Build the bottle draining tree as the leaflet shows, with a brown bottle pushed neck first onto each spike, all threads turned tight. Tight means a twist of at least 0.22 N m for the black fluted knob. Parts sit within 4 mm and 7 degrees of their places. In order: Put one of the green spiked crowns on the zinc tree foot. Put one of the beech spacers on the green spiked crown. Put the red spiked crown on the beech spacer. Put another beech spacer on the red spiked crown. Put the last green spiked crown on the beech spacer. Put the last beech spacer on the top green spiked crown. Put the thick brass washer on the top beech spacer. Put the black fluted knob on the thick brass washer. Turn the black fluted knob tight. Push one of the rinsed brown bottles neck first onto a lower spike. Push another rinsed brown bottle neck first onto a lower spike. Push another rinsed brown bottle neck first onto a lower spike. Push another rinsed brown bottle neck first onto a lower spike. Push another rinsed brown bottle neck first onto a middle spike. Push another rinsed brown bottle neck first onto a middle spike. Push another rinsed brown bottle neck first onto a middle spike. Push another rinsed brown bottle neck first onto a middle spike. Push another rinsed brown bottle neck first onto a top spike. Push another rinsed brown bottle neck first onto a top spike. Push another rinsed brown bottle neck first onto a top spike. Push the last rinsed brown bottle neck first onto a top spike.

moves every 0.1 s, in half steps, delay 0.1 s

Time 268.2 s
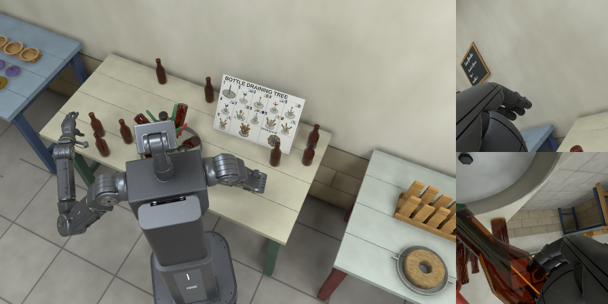C557 R409896502438465570425553460048t513509605i518569605m503569606r490570602l477568592e523889458 L326865520508571570529566430081t513511603i518411604m503410606r490410602l476413586e338880407

R525514472t500490499i500513499m500512499r500511500l500509499 L430588478555454437500
R539522457501502502500t500486499i500516499m500515499r500514500l500511497 L445598476556460434500
R550524448499502503500t500485499i500514499m500515500r500514500l500511495 L460608473554466431500
R555512452499504506500m500510500l500511495 L482622471549478427500
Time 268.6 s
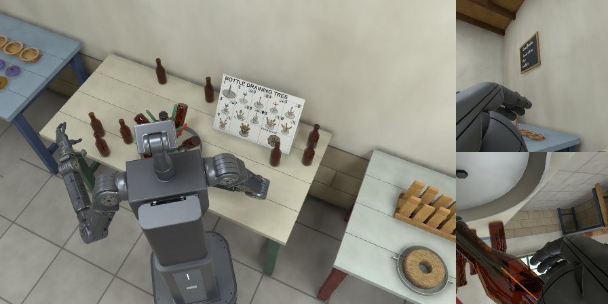C557 R413898497438465570425553461073t513497604i518584605m503582605r490583603l477579590e526889452 L315878518510543590566565462081t513511603i518411604m503410606r490410602l476413586e356891405

R555492463498506508500r500505500l500507497 L503632467542490424500
R557462481497512514500t500499500 L526640462528506424500
R561436495494516520500l500501499 L544638461517520426500
R573412507490520530500 L558622464504530431500
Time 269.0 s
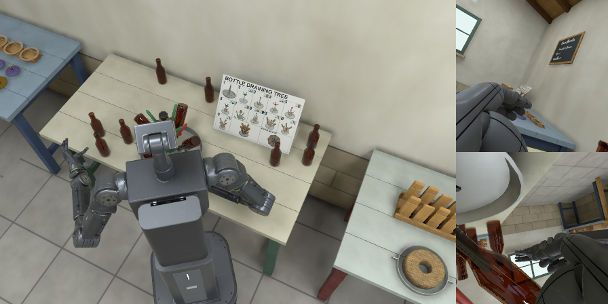C557 R422895492443463573421548462081t513489603i518589604m503590605r490590602l477587586e530889434 L316898513518515597590537477081t513511603i518411604m503410606r490410602l476413586e352887397

R584398518486524537500 L559602470495534439500
R597398531480526548500 L549574476490530454500
R607410546473526555500 L535552485490524469500
R616432562465524564500 L521528492493514481500
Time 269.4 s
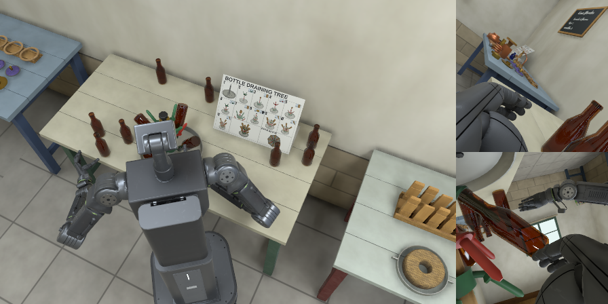C557 R437879496461461583409527469081t513490603i518589604m503590605r490590603l477588585e532886420 L326913508538507592592506461081t513511603i518411604m503410606r490410602l476413586e341879396

R620450576459522570500 L510514496
R620464586450520571500 L504506500498504497500
R614472591440520570500
R603478593432518564500
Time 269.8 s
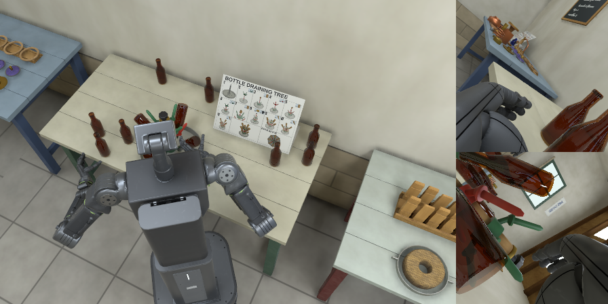C557 R457871508483473595403485479081t513490603i518589604m503590605r490590603l477588585e528885410 L328916507543507590590500457081t513511603i518411604m503410606r490410602l476413586e338877396

R590484595424516559500
R575486593418514549500
R562490588413510542500
R551492581415508534500
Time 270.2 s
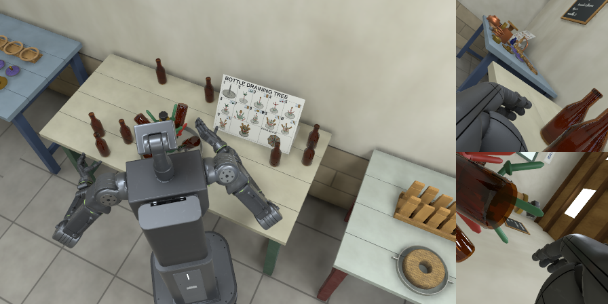C557 R472869524495512599413451501081t513490603i518589604m503590605r490590603l477588585e535883417 L328916507544507590590500456081t513511603i518411604m503410606r490410602l476413586e338876396

R543494572424506529500
R532496555440504521500
R522498538457502515500
R513498520476502508500
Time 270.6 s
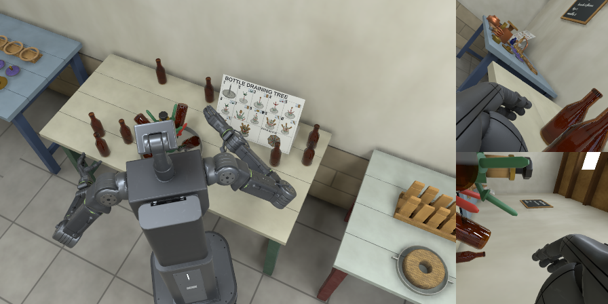C557 R478869535492549587422443525081t513490603i518589604m503590605r490590603l477588585e549874436 L328916508544507590590500456081t513511603i518411604m503410606r490410602l476413586e338876396

hold
hold
hold
R501502502500500500500
hold
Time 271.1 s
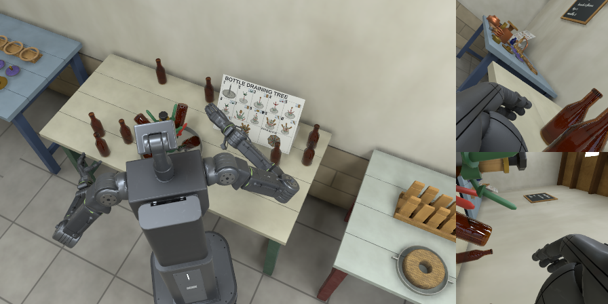C557 R479869537491555583423443530081t513490603i518589604m503590605r490590603l477588585e552870441 L328916508544507590590500456081t513511603i518411604m503410606r490410602l476413586e338876396

R500502500
Lt499496501i500501500m500501499r500501500l500501501
L510502515t499490502i500507501m500507500r500507500l500504502
L520504539t500492502i500508502m500502500l500503502
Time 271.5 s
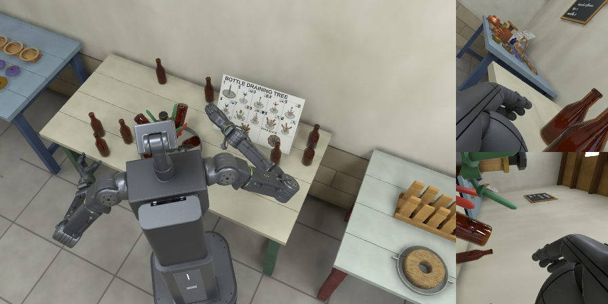C557 R479869537491556583423443530081t513490603i518589604m503590605r490590603l477588585e552870441 L328916508544507590590500456081t513509603i518412604m503411605r490410602l476414587e338876396

L532506563t500483502m500504501r500506500l500503502
L539508577t500497500i500503500m500503500r500501500l500499500
L537508574i500503500m500504500r500504500l500503501
L533506564i500502499m500504499
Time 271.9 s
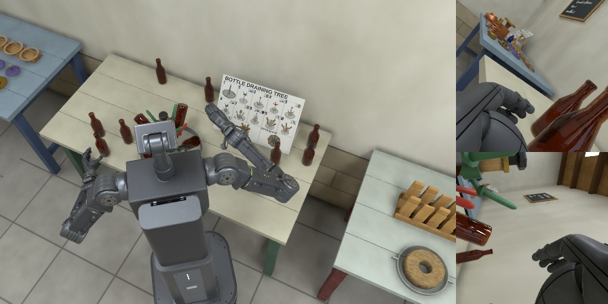C557 R479869537491556583423443530081t513490603i518589604m503590605r490590603l477588585e552870441 L333916518544507590590500456066t513497605i518419606m503416606r490417602l476416588e341881402

L524506546t500501500i500500499m500500499
L515504528t500487500i500505500m500503500
L507502515t500501500i500501500
Li500500501
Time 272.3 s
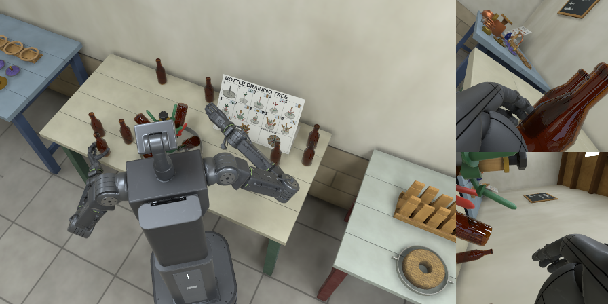C557 R479869537491556583423443530081t513490603i518589604m503590605r490590603l477588585e552870441 L337917525544507590590500456061t513494605i518423605m503419605r490420602l477422591e346886409

Lt500507500i500498500
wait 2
L500502500m500501500l500501501
L501502502t500495500i500506500m500507500r500506500l500507501
Lt500490500i500511500m500512500r500511500l500512501
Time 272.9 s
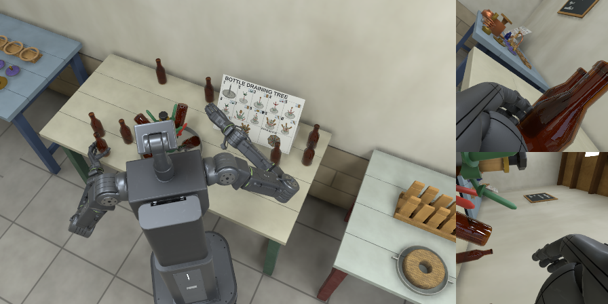C557 R479869537491555583423443530081t513490603i518589604m503590605r490590603l477588585e552870441 L337917526544507590590500456066t512500605i518422605m503421605r490420602l477423591e346886410

Li500511500m500512500r500512500l500512500
Lt500491500i500511500m500512500r500512500l500510500
Lt500491500i500510500m500510500r500511500l500498500
Lt501489499i500504499m500501499r500501500l500500501
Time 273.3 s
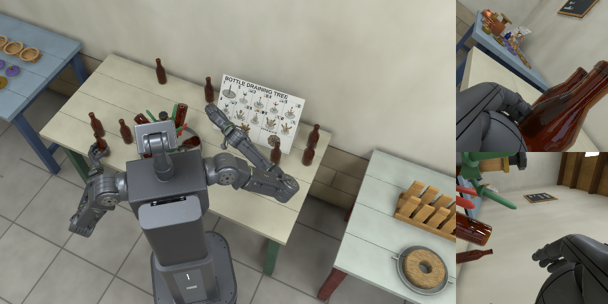C557 R479869537491556583423443530081t513490603i518589604m503590605r490590603l477588585e552870441 L337917526544507590590500456047t513493605i518434606m503434606r490433602l477436592e346886410

Lt502474495i500509498m500502498r500503499l500501500
Lt503462490i499514496m500505497r500504499l500501500
Lt502466491i499516497m500508498r500505499
Lt501465489i499522495m500514497l500501500
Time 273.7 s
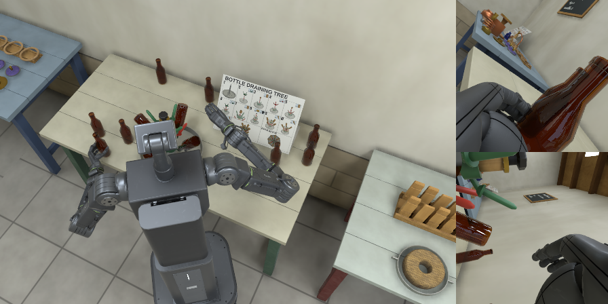C557 R479869537491555583423443530081t513490603i518589604m503590605r490590603l477588585e552870441 L337917526544507590590500456043t514489605i517433605m503433605r489432602l477435592e346886410

Li500522495
R507502503495500503500 L502492499
R517504513485502510500 L502472499t500465489m501512497
R532502525472506515500 L506448499503498505500
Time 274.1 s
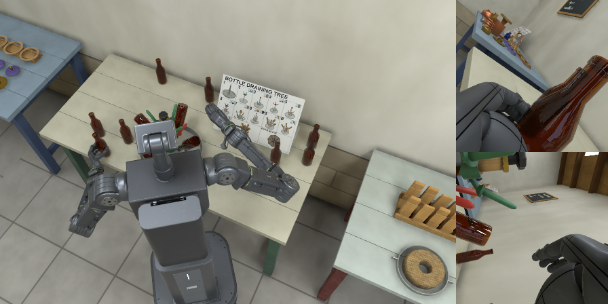C557 R480870537491557582424443531081t513490603i518589604m503590605r490590603l477588585e552870441 L337916526544507590590500456043t514489604i517434605m503434605r489433602l477435592e346886410

R548498539458510524500 L514428496510496512500
R561486549447518533500 L525426491518492524500
R573470556442524539500 L536436489526488538500
R574456555444530539500 L548452486535484549500
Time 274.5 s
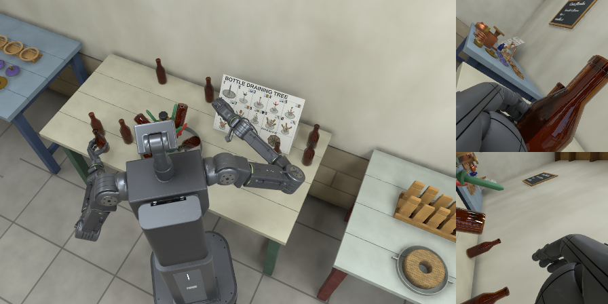C557 R487869543486573567435442549081t513490603i518589604m503590605r490590603l477588585e557861447 L340905525541506591591510459043t513489604i517435605m503434605r489433602l477435592e352889406

R567446550451530535500 L560460483543480561500
R552448538463528531500 L567464482548478565500
R539458528473522521500 L568468484548480565500
R524472516485514514500 L560476486541484554500
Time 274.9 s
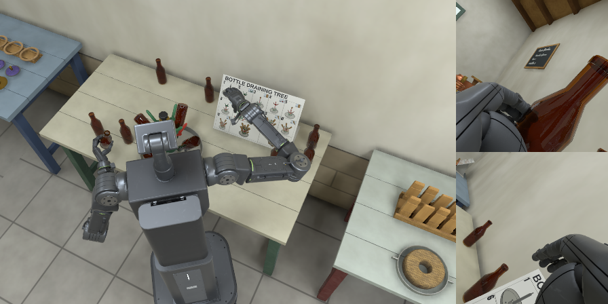C557 R498861551480585548456448573081t513490603i518589604m503590605r490590603l477588585e562849454 L348898523529496596584548476043t513490604i517435605m503434605r489433602l477435592e358892406

R511486507493508507500 L545482489531488542500
L529488494520494528500
R502500499
Lt500464490i500519496m500511498r501505499l501501500
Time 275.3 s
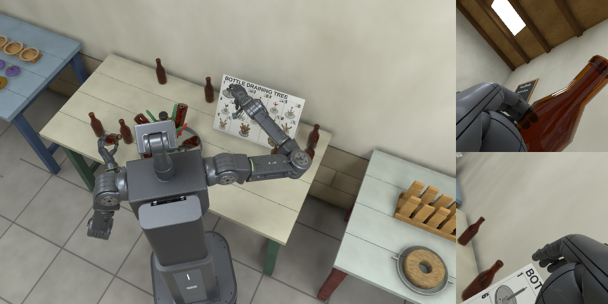C557 R500859552478587545462450578081t513490603i518589604m503590605r490590603l477588585e562847455 L355895522525486596572569491043t513490604i517435605m503434605r489433602l477435592e362894409

hold
hold
hold
hold
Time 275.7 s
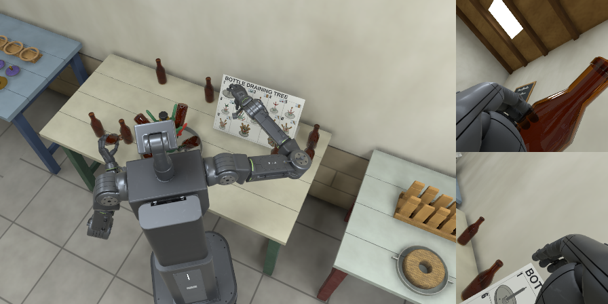C557 R500859552478587545462450578081t513490603i518589604m503590605r490590603l477588585e562847455 L356895522525486596571570492043t512490604i518435605m503434605r490433602l477435592e362894410

hold
R499502498
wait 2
R499500498
B503507500
Lt502463489l500501500 B508518499
L494504499 B513531498
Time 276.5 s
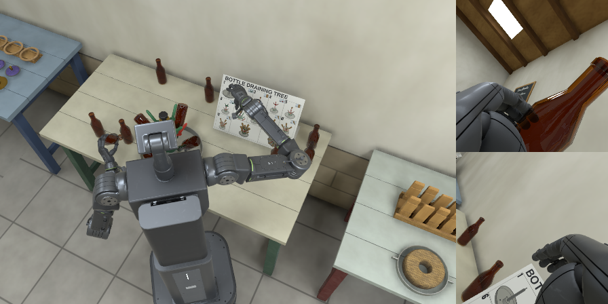C557 R499859552477586545462450578081t513490603i518589604m503590605r490590603l477588585e561847456 L355894522525486596571570492043t512490604i518435605m503434605r490433602l477435592e361894410

B517542498
B521551498
B523555498
B524556497
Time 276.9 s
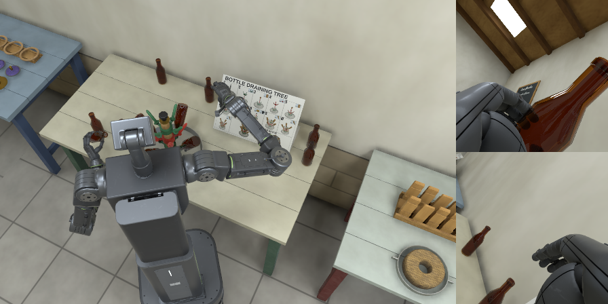C557 R478859556478586545463450578081t513490603i518589604m503590605r490590603l477588585e543847459 L334894526526486596571570491043t512490604i518435605m503434605r490433602l477434592e343894414

B523554497
Lt503463489l499502500 B520549498
B516540499
B512529499
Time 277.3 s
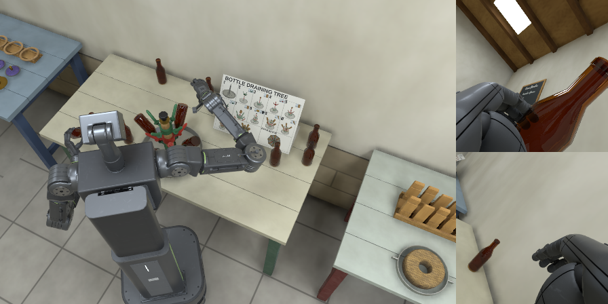C557 R455859561479587545463450578081t513490603i518589604m503590605r490590603l477588585e519847463 L311895532527486595571570491043t512490604i518435605m503434605r490433602l477435592e318894420

R505502497 B507517499
hold
hold
Li499519496l501502500
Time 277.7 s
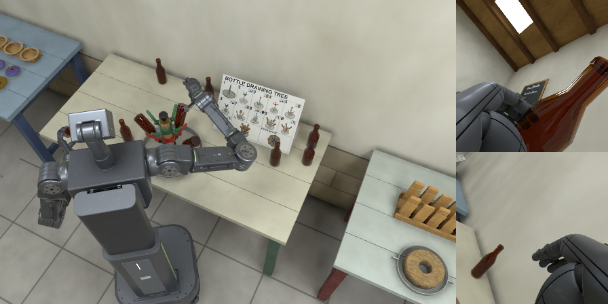C557 R449859562479587545463450578081t513490603i518589604m503590605r490590603l477588585e510847464 L305895534527486595571570490043t512490604i518435605m503434605r490433602l476435592e309894422

L500502500500498500500
hold
hold
hold
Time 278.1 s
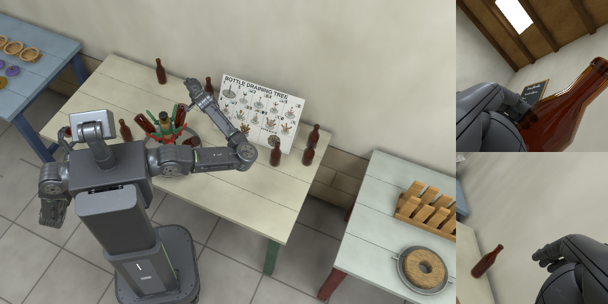C557 R449859562479587545463450578081t513490603i518589604m503590605r490590603l477588585e510847464 L305895534526486596571570491043t512490604i517435605m503434605r490433602l477435592e310894422

L516488499503500508500
L534472502503502517500
L561448504506504532500
L583430505508504542500
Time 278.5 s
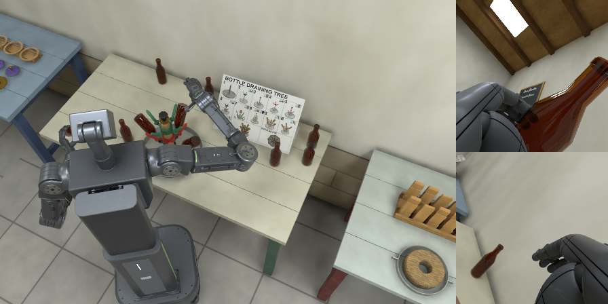C557 R450859562479587545463450578081t513490603i518589604m503590605r490590603l477588585e510847464 L308892534527486595567574491043t512490604i517435605m503435605r490433602l477435592e310894422

L601416503512504554500
L613410500517504560500
L622408495523502566500
L625408488526502568500
